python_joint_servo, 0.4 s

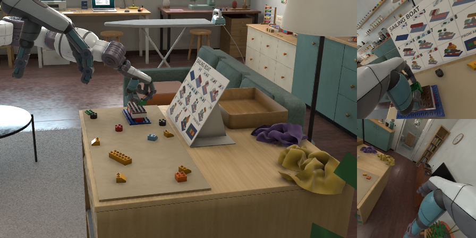R joints 107 66 -47 113 -102 100 -141, 631 -366 486, -1 0 -100, 100 0 -1, 119, tips 21 -14 152, 30 130 154, 6 130 155. L joints 89 77 -77 94 51 -60 62, 723 635 96, 1 2 -100, -83 -56 -2, 13, tips 25 -34 134, 26 -80 135, 9 -55 79. Torso joints 492. Base. Camera 909 -1314 736, -1 94 -35, 100 2 2
right.servo_j([1.873, 1.154, -0.819, 1.971, -1.785, 1.753, -2.454])
right.gripper.move(0.119)
right.move_thumb(0.021, -0.014, 0.152)
right.move_index(0.030, 0.130, 0.154)
right.move_middle(0.006, 0.130, 0.155)
left.servo_j([1.559, 1.352, -1.350, 1.639, 0.893, -1.053, 1.080])
left.gripper.move(0.013)
left.move_thumb(0.025, -0.034, 0.134)
left.move_index(0.026, -0.080, 0.135)
left.move_middle(0.009, -0.055, 0.079)
torso.move(0.492)
base.move(0.000, 0.000, 0.000)

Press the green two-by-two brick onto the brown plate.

right.servo_j([1.874, 1.154, -0.819, 1.971, -1.785, 1.754, -2.454])
left.servo_j([1.531, 1.394, -1.345, 1.662, 1.032, -0.875, 0.785])
left.gripper.move(0.000)
left.move_thumb(0.026, -0.049, 0.127)
left.move_index(0.029, -0.065, 0.129)
left.move_middle(0.009, -0.055, 0.078)
